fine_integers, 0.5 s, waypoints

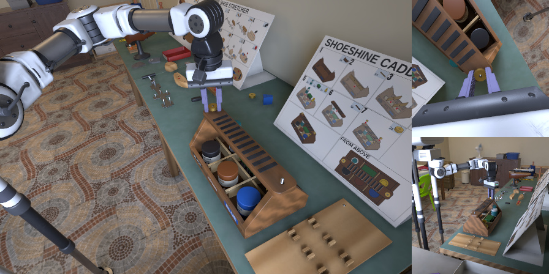R 688 -106 154, 1 0 -100, -78 62 0, 24. Base. Camera 369 -539 514, 41 63 -66, 79 -61 -9
68787,-10649,15437,-13580,28255,-7,2398,0,0,0

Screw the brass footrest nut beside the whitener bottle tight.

68786,-10652,15337,2495,31256,87,0,7,-2,0
